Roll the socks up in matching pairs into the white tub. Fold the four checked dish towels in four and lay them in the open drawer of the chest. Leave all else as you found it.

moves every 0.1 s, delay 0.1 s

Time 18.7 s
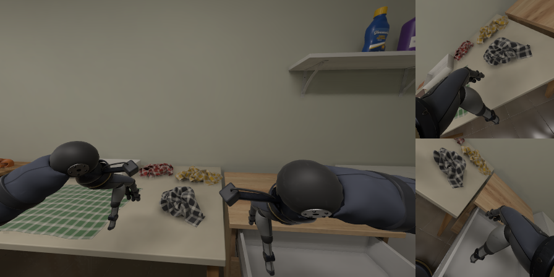C510 R532575319500600500504500600096t515488623i521606624m504606625r487607622l472604602e611542286 L439573342500600500496500400096t515512623i521394624m504394625r487393622l472396602e378564280 E503510

hold
E510506
E535520
E569538
E597554
E609561
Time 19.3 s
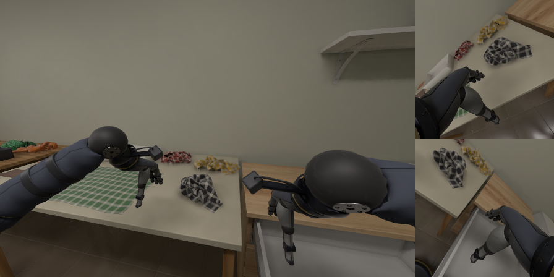C516 R548573312500600500521500598096t515488623i521606624m504606625r487607622l472604602e620539266 L460571351500600500479500402096t515512623i521394624m504394625r487393622l472396602e390562300 E513516

E601557
E574542
hold
hold
hold
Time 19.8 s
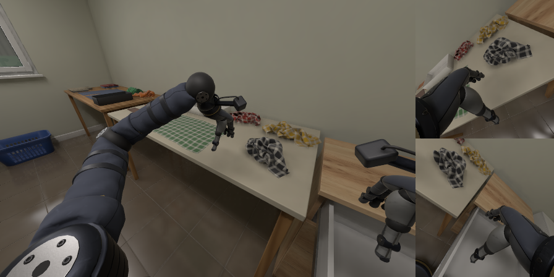C530 R580567285500600500561500580096t515488623i521606624m504606625r487607622l472604602e626533213 L517565357500600500440500420096t515512623i521394624m504394625r487393622l472396602e432556341 E538530

hold
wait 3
E494501
E476503
E447507
E415512
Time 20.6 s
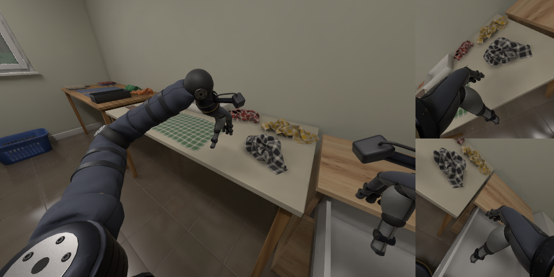C531 R577567289500600500557500582096t515488623i521606624m504606625r487607622l472604602e626533219 L511565358500600500443500418096t515512623i521394624m504394625r487393622l472396602e426556338 E535530

E386517
E363520
E348522
E343522
E347522
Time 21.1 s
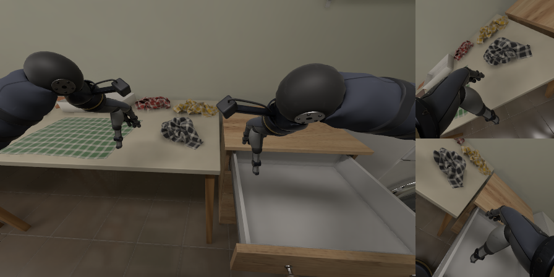C536 R523564322500600500494500600096t515488623i521606624m504606625r487607622l472604602e604531297 L427562336500600500506500400096t515512623i521394624m504394625r487393622l472396602e373553268 E497536

E361520
E382517
E411513
E445508
hold
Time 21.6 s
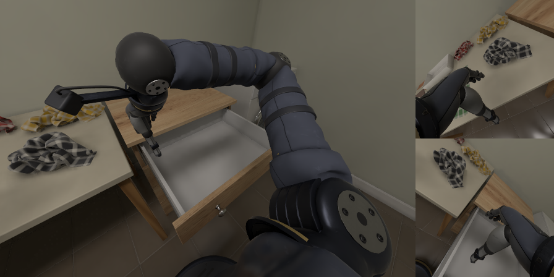C542 R459562315500600500433500575096t515488623i521606624m504606625r487607622l472604602e538528346 L376560267500600500567500426096t515512623i521394624m504394625r487393622l472396602e375551180 E458541

hold
hold
hold
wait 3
R500498500 L500498500
R500495500e500495500 L500495500e500495500
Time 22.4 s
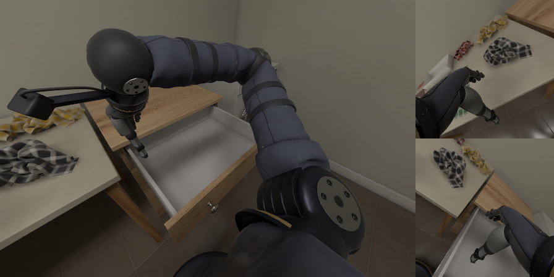C542 R454562312500600500429500570096t515488623i521606624m504606625r487607622l472604602e531528348 L373560259500600500571500430096t515512623i521394624m504394625r487393622l472396602e379551172 E455542

R500491500e500490500 L500491500e500490500
R500487500e500486500 L501487500e500486499
R501483500e500483500 L501483500e500483500
R501479500e500480500 L500479500e500480500
R500476500e500478500 L500476500e500478501
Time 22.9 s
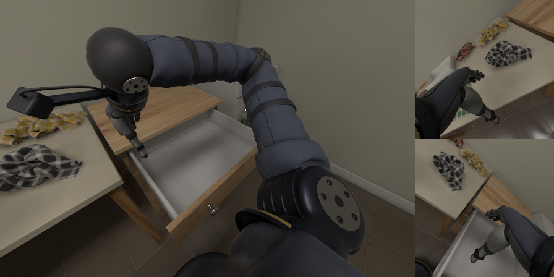C542 R454562313500600500429500570096t515488623i521606624m504606625r487607622l472604602e531529348 L374560259500600500571500430096t515512623i521394624m504394625r487393622l472396602e379552172 E455542

R500473500e500476499 L500473500e500477502
R500476500e500477499 L500475500e500478501
R500479499e500480500 L500479500e500479500
R500482500e499482500 L500482500e500481499
R500481500e500481500 L500481500e500481500
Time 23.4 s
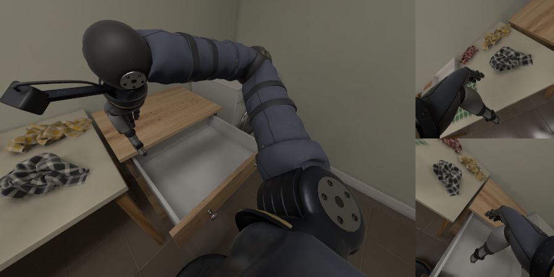C542 R453560312500600500429500570096t515488623i521606624m504606625r487607622l472604602e531528348 L373558259500600500571500430096t515512623i521394624m504394625r487393622l472396602e378551173 E455542

R500481500e500481500 L500481500e500482500
R500481500e500481500 L501482500e500482500
R500480500e500480500 L500480500e500481500
R501480500e500480500 L500480500e500480500
R501479500e500479500 L500479500e500479500
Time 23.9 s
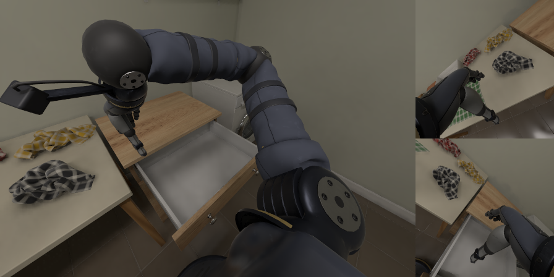C542 R453560312500600500429500570096t515488623i521606624m504606625r487607622l472604602e531528348 L373558259500600500571500430096t515512623i521394624m504394625r487393622l472396602e378551173 E455542

R500479500e500479500 L501479499e500479499
R500480500e500480500 L500480499e500479499
R500479500e500480500 L500479500e500480500
R500479500e500480500 L500479500e500480501
R500481500e500480500 L500480500e500480500
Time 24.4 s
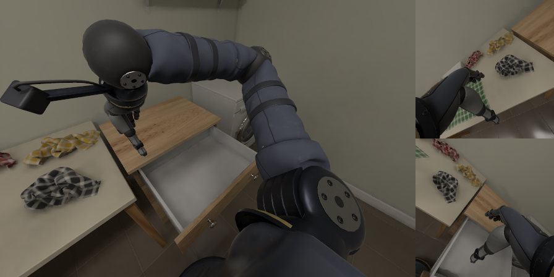C542 R453560313500600500429500570096t515488623i521606624m504606625r487607622l472604602e531528348 L373558259500600500571500430096t515512623i521394624m504394625r487393622l472396602e378551173 E455542

R500482500e500480500 L500482500e500480499
R500480500e500480500 L500480500e500480500
R500480500e500480500 L500480500e500480500
R500480500e500480500 L501480500e500480500
R501480500e500480500 L501480500e500480500
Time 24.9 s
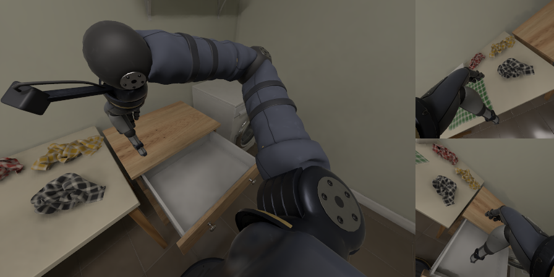C542 R453560313500600500429500570096t515488623i521606624m504606625r487607622l472604602e531527348 L373558259500600500571500430096t515512623i521394624m504394625r487393622l472396602e378550173 E455542

R501478499e500479500 L500478500e500479500
R500479500e500479500 L500479500e500479500
R500480500e500480500 L500480500e500480500
R500481500e500481500 L500481500e500481500
R500480500e500481500 L500480500e500481500
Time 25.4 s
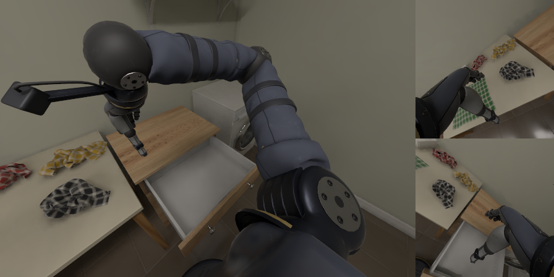C542 R454560313500600500429500570096t515488623i521606624m504606625r487607622l472604602e531528348 L373558259500600500571500430096t515512623i521394624m504394625r487393622l472396602e378551173 E455542

R500481500e500481500 L500481500e500481500
R500482500e500481500 L500482500e500481499
R500483500e500482501 L500484500e500482499
R500486500e500483501 L500486500e500483498
R500491500e500488501 L500490500e500488498
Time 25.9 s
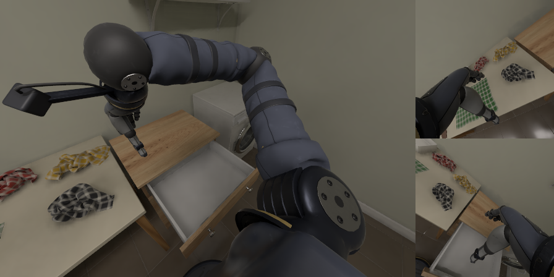C542 R453561313500600500429500570096t515488623i521606624m504606625r487607622l472604602e531529348 L373559259500600500571500430096t515512623i521394624m504394625r487393622l472396602e378551173 E455542

R500496500 L501495500e500495500
Le500499500
R500499500 L500499500
hold
hold
hold
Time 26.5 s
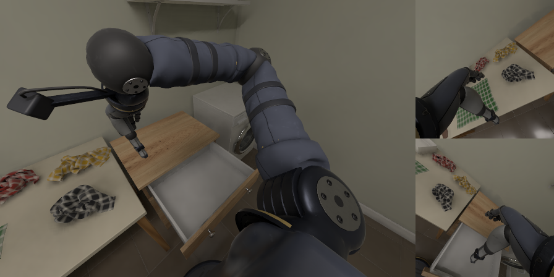C542 R453562312500600500429500570096t515488623i521606624m504606625r487607622l472604602e531528348 L374560259500600500571500430096t515512623i521394624m504394625r487393622l472396602e379551172 E455542

E506500
E524499
E551498
E582496
E611495
E635494
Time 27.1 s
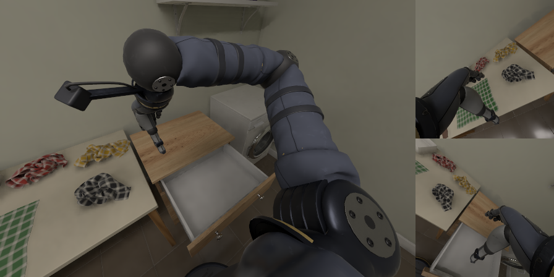C542 R469562320500600500442500582096t515488623i521606624m504606625r487607622l472604602e552528341 L381560281500600500558500418096t515512623i521394624m504394625r487393622l472396602e371551195 E465542

E652493
L500500500 E660493
E660493
E651493
E634494
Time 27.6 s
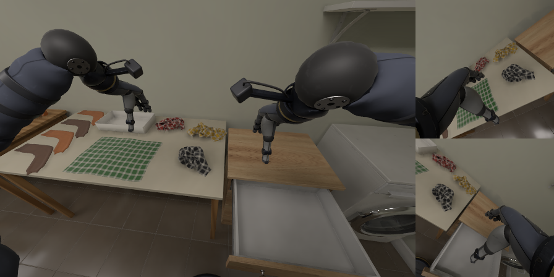C539 R553563311500600500526500596096t515488623i521606624m504606625r487607622l472604602e622529261 L467561354500600500474500404096t515512623i521394624m504394625r487393622l472396602e394552307 E516539

E610495
E580497
E547498
hold
hold
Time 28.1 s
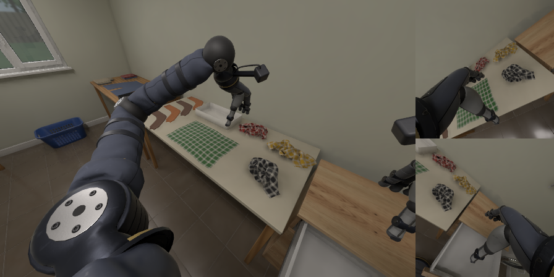C538 R586563278500600500568500573096t515488623i521606624m504606625r487607622l472604602e624530201 L530561356500600500432500427096t515512623i521394624m504394625r487393622l472396602e444552348 E543538

hold
hold
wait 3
B500500503
B501500509
B501500517
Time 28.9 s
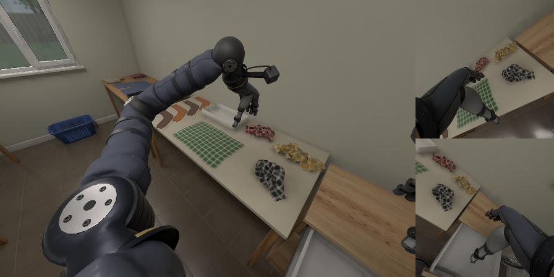C538 R587563275500600500570500571096t515488623i521606624m504606625r487607622l472604602e623530198 L534561355500600500430500429096t515512623i521394624m504394625r487393622l472396602e447552350 E545538

B501500524
L498500501 B501500530
B502500536
B502500542
B503500548
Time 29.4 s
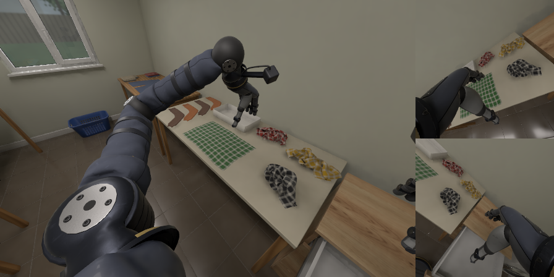C538 R587563275500600500570500571096t515488623i521606624m504606625r487607622l472604602e623530198 L534561355500600500430500429096t515512623i521394624m504394625r487393622l472396602e447552350 E545538

R499500501 B503500553
L499500501 B503500558
B503500563
B504500568
B504500572
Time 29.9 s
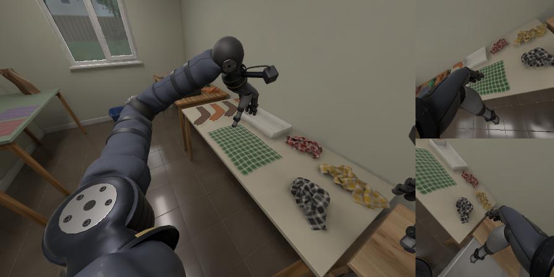C538 R587563275500600500570500571096t515488623i521606624m504606625r487607622l472604602e623530198 L534561355500600500430500429096t515512623i521394624m504394625r487393622l472396602e446552350 E545538

B504500575
B504500578
B504500580
B505500582
R499499500 B505500584
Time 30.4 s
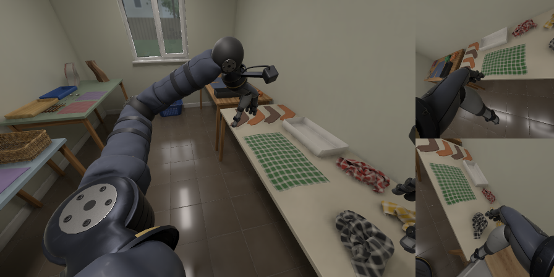C538 R587563275500600500570500571096t515488623i521606624m504606625r487607622l472604602e623530198 L534561355500600500430500429096t515512623i521394624m504394625r487393622l472396602e446552350 E545538

L499500500 B505500585
B504500586
B504500586
B505500585
B505500583
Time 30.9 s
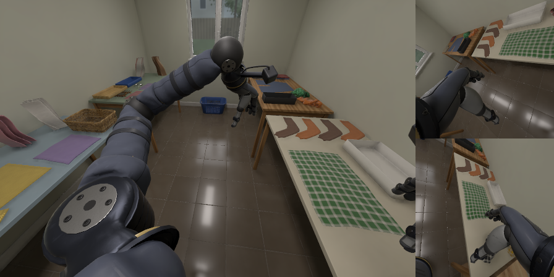C538 R587563276500600500570500571096t515488623i521606624m504606625r487607622l472604602e624530203 L533561355500600500430500429096t515512623i521394624m504394625r487393622l472396602e442552348 E545538

B505500582
B504500579
B504500576
B504500573
L500499499 B504500570
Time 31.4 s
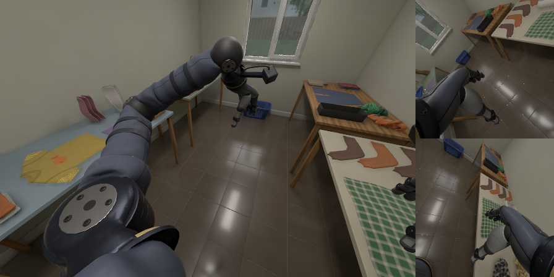C538 R587563276500600500570500571096t515488623i521606624m504606625r487607622l472604602e624530202 L533561355500600500430500429096t515512623i521394624m504394625r487393622l472396602e443552348 E545538

B504500565
B504500560
B503500555
R500500499 B503500549
B502500543
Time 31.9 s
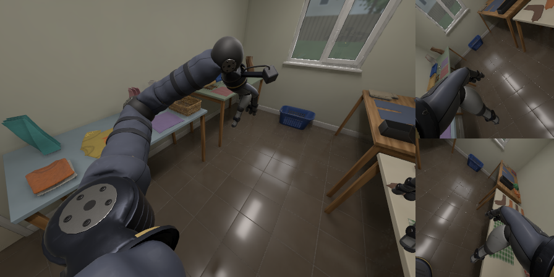C538 R587563275500600500570500571096t515488623i521606624m504606625r487607622l472604602e623530200 L533561355500600500430500429096t515512623i521394624m504394625r487393622l472396602e444552349 E545538

L501500499 B502500538
R501500499 B502500532
L501500499 B502500525
R501500499 B501500518
R501500498 L501499499 B501500511
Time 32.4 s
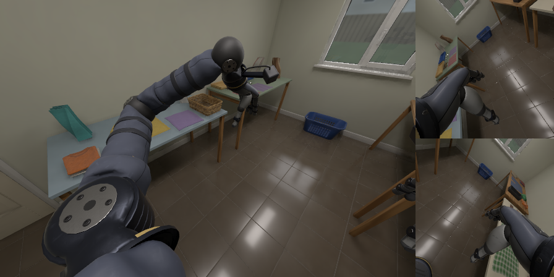C538 R587563275500600500570500571096t515488623i521606624m504606625r487607622l472604602e623530198 L534561355500600500430500429096t515512623i521394624m504394625r487393622l472396602e447552350 E545538

hold
B502500501
L501500499 B507500500
B513500500
B518500500
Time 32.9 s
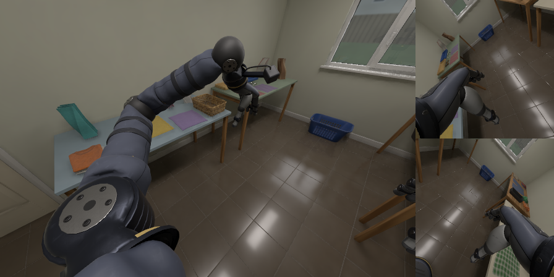C538 R587563275500600500570500571096t515488623i521606624m504606625r487607622l472604602e624530198 L534561355500600500430500429096t515512623i521394624m504394625r487393622l472396602e448552351 E545538

B523500500
B529500501
B534500501
B539500501
B543500501
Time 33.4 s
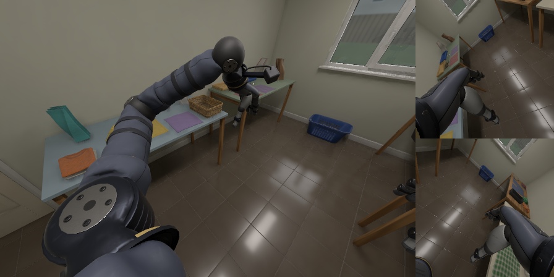C538 R587563275500600500570500571096t515488623i521606624m504606625r487607622l472604602e625530200 L534561355500600500430500429096t515512623i521394624m504394625r487393622l472396602e449552352 E545538

B548500501
B552500501
B556500500
B559500500
B563500500
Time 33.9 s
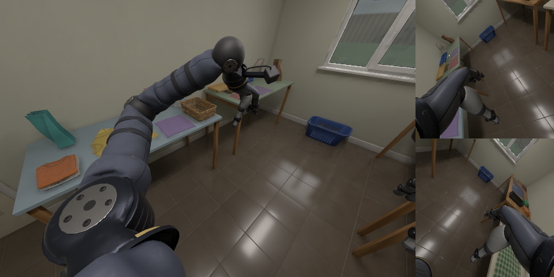C538 R587563275500600500570500571096t515488623i521606624m504606625r487607622l472604602e623530198 L534561355500600500430500429096t515512623i521394624m504394625r487393622l472396602e447552350 E545538

B566500500
B568500500
B570500500
B572500500
B573500500
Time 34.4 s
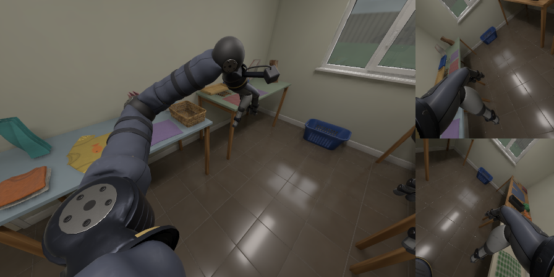C538 R587563275500600500570500571096t515488623i521606624m504606625r487607622l472604602e623530198 L534561355500600500430500429096t515512623i521394624m504394625r487393622l472396602e447552350 E545538

B574500500
B574500500
B574500499
B574500499
B574500500
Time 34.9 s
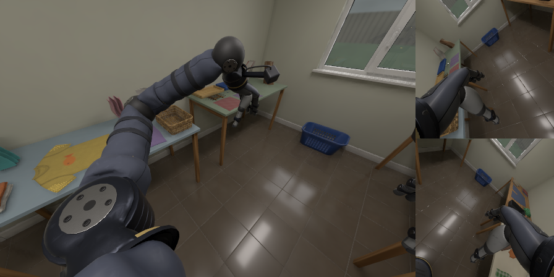C538 R587563275500600500570500571096t515488623i521606624m504606625r487607622l472604602e623530198 L534561355500600500430500429096t515512623i521394624m504394625r487393622l472396602e447552350 E545538

L500500500 B573500500
B571500500
B568500500
B566500500
B564500500
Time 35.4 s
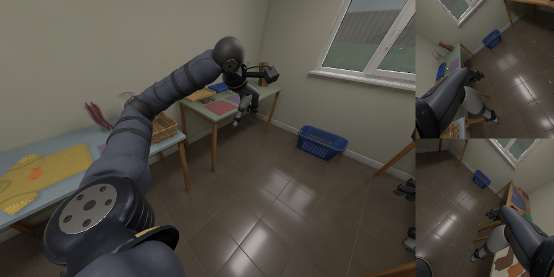C538 R587563275500600500570500571096t515488623i521606624m504606625r487607622l472604602e625530200 L534561355500600500430500429096t515512623i521394624m504394625r487393622l472396602e449552352 E545538

B561500500
B557500500
B553500500
B550500500
B546500500
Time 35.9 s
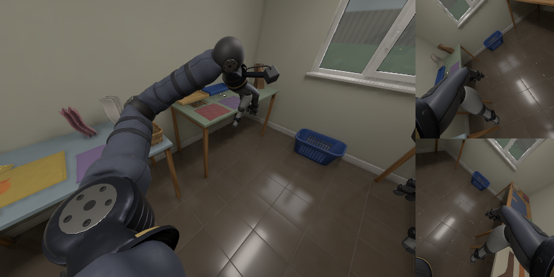C538 R587563275500600500570500571096t515488623i521606624m504606625r487607622l472604602e623530197 L534562355500600500430500429096t515512623i521394624m504394625r487393622l472396602e447552350 E545538

B541500500
B535500500
B530500500
B526500500
B521500500
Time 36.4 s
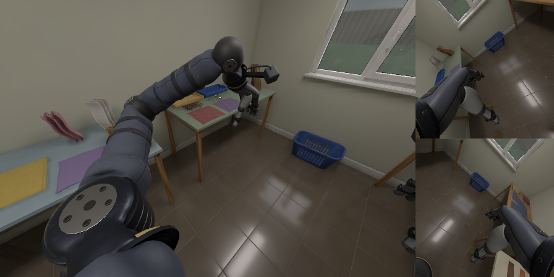C538 R587563275500600500570500571096t515488623i521606624m504606625r487607622l472604602e623530197 L534562355500600500430500429096t515512623i521394624m504394625r487393622l472396602e447552349 E545538

B515500500
B509500499
hold
B502500496
B503500491
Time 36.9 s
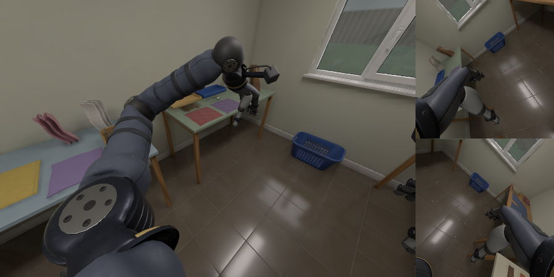C538 R587563275500600500570500571096t515488623i521606624m504606625r487607622l472604602e623530197 L534562355500600500430500429096t515512623i521394624m504394625r487393622l472396602e447552349 E545538

B505500484
B507500477
B510500470
L502500499 B512500464
B514499458
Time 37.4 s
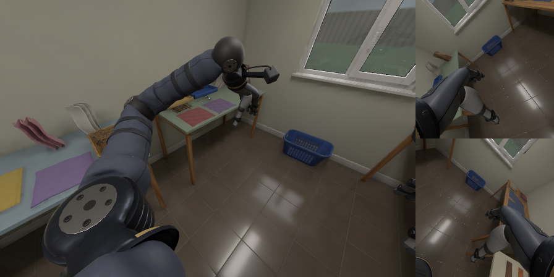C538 R587563275500600500570500571096t515488623i521606624m504606625r487607622l472604602e623530198 L534561355500600500430500429096t515512623i521394624m504394625r487393622l472396602e447552350 E545538

R501500499 B515499452
B517499448
B519499443
L501500500 B521499438
L502500500 B523499433
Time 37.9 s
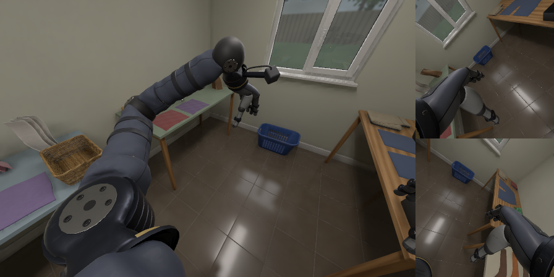C538 R588563275500600500570500571096t515488623i521606624m504606625r487607622l472604602e624530195 L534561355500600500430500429096t515512623i521394624m504394625r487393622l472396602e452552352 E545538

R501500499 B524498429
B525498425
B526498423
B527498421
B527498418
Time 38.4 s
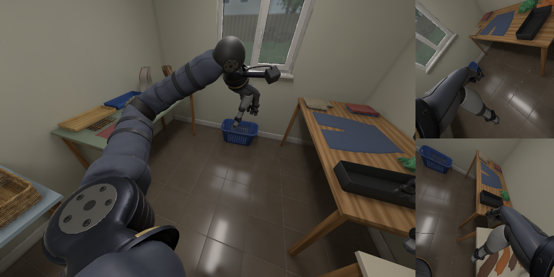C538 R588563275500600500570500571096t515488623i521606624m504606625r487607622l472604602e623530197 L535561355500600500430500429096t515512623i521394624m504394625r487393622l472396602e448552350 E545538

R500500499 B528498417
B528498416
B528497415
B528497415
B528497418
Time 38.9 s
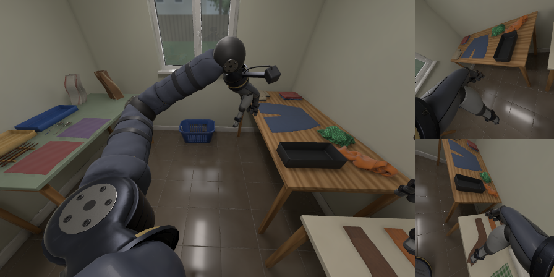C538 R588563275500600500570500571096t515488623i521606624m504606625r487607622l472604602e623530197 L535561355500600500430500429096t515512623i521394624m504394625r487393622l472396602e448552350 E545538

B527498420
B527498421
B526498422
B525498424
B524498428
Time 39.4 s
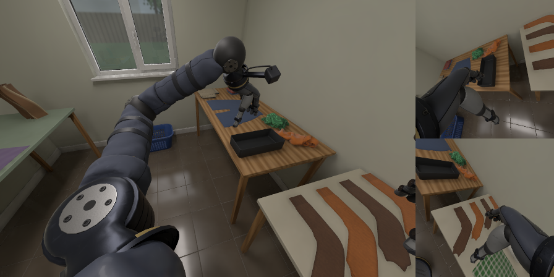C538 R588563275500600500570500571096t515488623i521606624m504606625r487607622l472604602e623530197 L535561355500600500430500429096t515512623i521394624m504394625r487393622l472396602e448552350 E545538

B523498433
B521498437
B519498442
B518498447
B516498452
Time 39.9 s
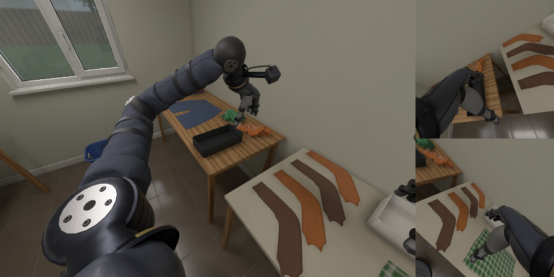C538 R588563275500600500570500571096t515488623i521606624m504606625r487607622l472604602e623530197 L534561355500600500430500429096t515512623i521394624m504394625r487393622l472396602e447552350 E545538

R499500500 B514499458
L499500500 B512499464
B510499469
R499499500 B508499475
R499499500 L498499499 B505499482
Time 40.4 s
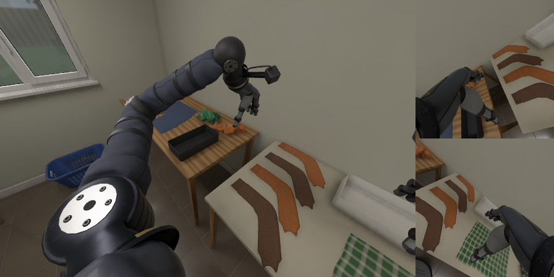C538 R587563275500600500570500571096t515488623i521606624m504606625r487607622l472604602e623530197 L534561355500600500430500429096t515512623i521394624m504394625r487393622l472396602e447552350 E545538

L498499500 B503499489
hold
L498500500
hold
hold
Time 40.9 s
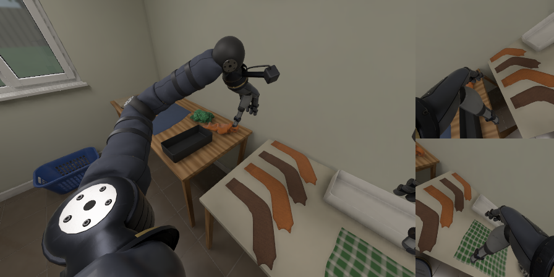C538 R587563275500600500570500571096t515488623i521606624m504606625r487607622l472604602e623530198 L534561355500600500430500429096t515512623i521394624m504394625r487393622l472396602e447552350 E545538

hold
B500500500 E497501
E479507
E449517
E416527
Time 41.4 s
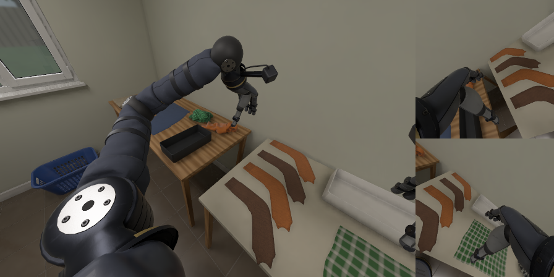C539 R586563277500600500569500573096t515488623i521606624m504606625r487607622l472604602e624530200 L531561356500600500431500427096t515512623i521394624m504394625r487393622l472396602e444552349 E544538

E393535
E388536
E404531
E436521
hold
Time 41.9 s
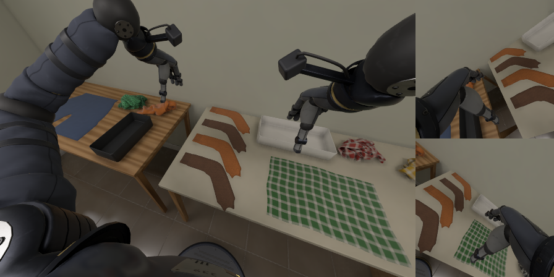C548 R551559313500600500525500597096t515488623i521606624m504606625r487607622l472604602e621526264 L465558355500600500475500403096t515512623i521394624m504394625r487393622l472396602e392548307 E515548

hold
hold
hold
hold
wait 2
B506500500
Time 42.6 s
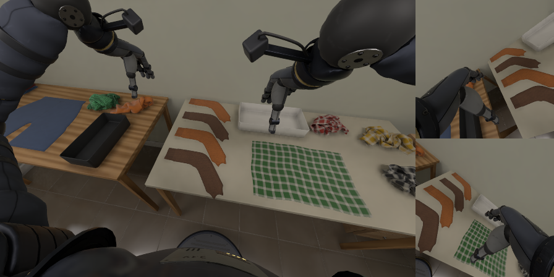C550 R541558319500600500514500599096t515488623i521606624m504606625r487607622l472604602e616525278 L450557351500600500486500401096t515512623i521394624m504394625r487393622l472396602e384548294 E508550

B518500499
B532500500
B544500503
B554501503
B559501502
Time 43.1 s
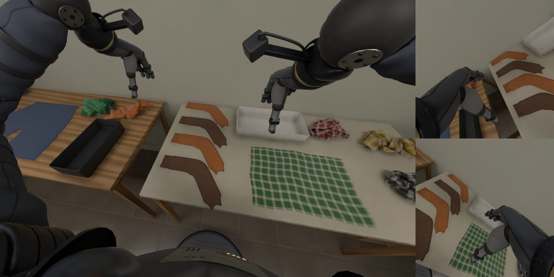C550 R541558319500600500514500599096t515488623i521606624m504606625r487607622l472604602e616525276 L450556351500600500486500401096t515512623i521394624m504394625r487393622l472396602e383548292 E508550

B559501499
B554501498
B547501498
B536501498
B522501498
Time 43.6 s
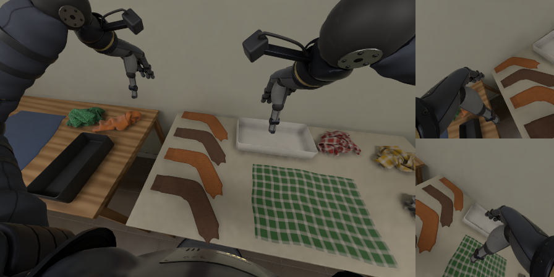C550 R541559319500600499514501599096t515488623i521606624m504606625r487607622l472604602e616525276 L450557351500600500486500401096t515512623i521394624m504394625r487393622l472396602e383547291 E508550

hold
hold
hold
hold
hold
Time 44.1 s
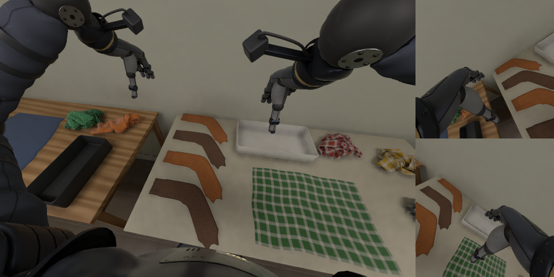C550 R541558319500600500514500599096t515488623i521606624m504606625r487607622l472604602e616525280 L450556351500600500486500401096t515512623i521394624m504394625r487393622l472396602e384548296 E508550

hold
hold
hold
R497509501500498500500t500501500i500499500m500499500r500499500l500499500 L500509502t500499500i500501500m500501500r500502500l500501501 B500500500
R495519505500497500500t500505502i500497501r500497500l500498501 L501520509t500495501i500503501r500503500l500502501
